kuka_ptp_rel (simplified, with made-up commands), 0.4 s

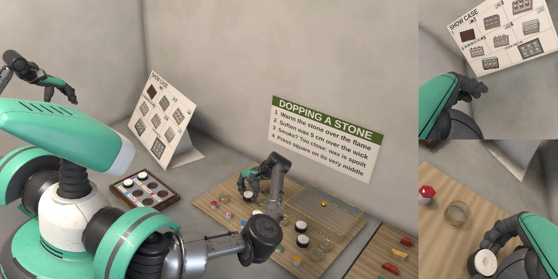R joints 81 33 -68 60 101 -70 -55, 627 -147 40, 0 0 -100, 27 96 0, 33, tips 15 22 124, 24 70 125, 6 71 125, -10 40 62, -21 39 56. L joints -50 75 107 115 96 -100 11, 332 462 325, 0 0 -100, -100 0 0, 96, tips 15 12 123, 21 -106 124, 4 -106 125, -13 -107 122, -28 -104 102. Torso joints 229. Base. Camera -309 -637 932, 69 49 -53, 59 -81 1

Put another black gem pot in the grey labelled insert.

R: PTP_REL {A1 2.93, A2 0.51, A3 1.28, A4 6.63, A5 -0.59, A6 -3.52, A7 5.60}
R: GRIP(18.5)
R: SET_thumb({thumb_x 0.1, thumb_y -1.7, thumb_z 0.4})
R: SET_ring({ring_x 0.1, ring_y 0.4, ring_z -3.0})
R: SET_little({little_x -0.6, little_y 0.4, little_z -2.5})
L: PTP_REL {A1 -0.02, A2 0.01, A3 -0.04, A4 -0.06, A5 -0.02, A6 0.04, A7 -0.04}
